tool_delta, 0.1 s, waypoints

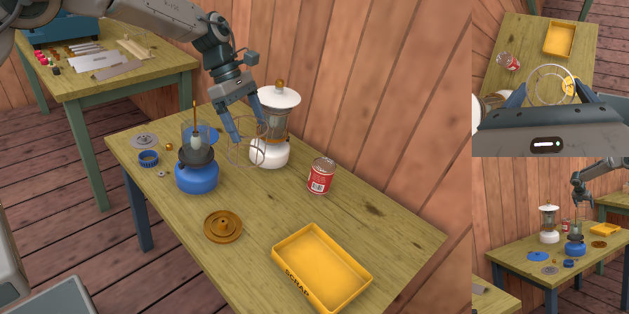R 52 403 605, 43 84 -33, -59 -1 -81, 94. Base. Camera 661, 3 63 78, 100 -5 0

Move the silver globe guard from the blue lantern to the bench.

R499497577499500502496 B501500500
